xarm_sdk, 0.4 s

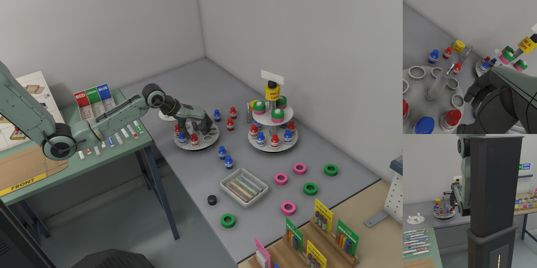R 624 -159 109, 1 0 -100, 93 -37 1, 44, tips 19 24 148, 31 87 150, 8 88 150, -14 50 75. Base. Camera 42 -989 893, 46 63 -62, 73 -67 -14
arm.set_servo_cartesian([623.8, -159.0, 109.3, 179.6, -0.2, 68.4])
arm.set_gripper_position(326)
arm.move_thumb(18.8, 24.1, 148.2)
arm.move_index(31.1, 87.2, 149.7)
arm.move_middle(8.0, 87.5, 150.0)
arm.move_ring(-13.9, 50.2, 74.6)
base.move(0.0, 0.0, 0.0)

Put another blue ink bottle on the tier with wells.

arm.set_servo_cartesian([634.5, -258.6, 104.1, 180.1, -0.1, 68.4])
arm.set_gripper_position(327)
arm.move_thumb(19.0, 24.2, 148.2)
arm.move_index(31.1, 87.5, 149.7)
arm.move_middle(8.0, 87.8, 150.0)
arm.move_ring(-13.9, 48.2, 79.6)
